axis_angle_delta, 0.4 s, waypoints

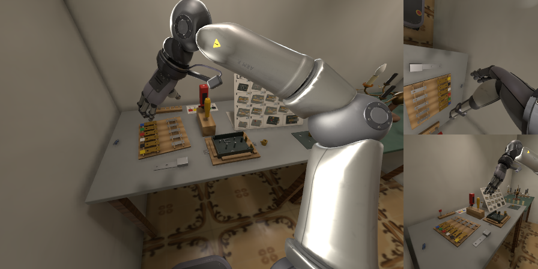R 473 31 1130, 60 3 -80, -44 84 -31, 81, tips 13 -10 103, 18 89 104, 3 90 105, -11 90 102. Base. Camera 132 -16 1329, 72 -13 -68, -17 -98 0

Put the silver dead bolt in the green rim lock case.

position: -1.5 0.1 -0.6; rotation: 0.31 0.61 -0.73 31.4
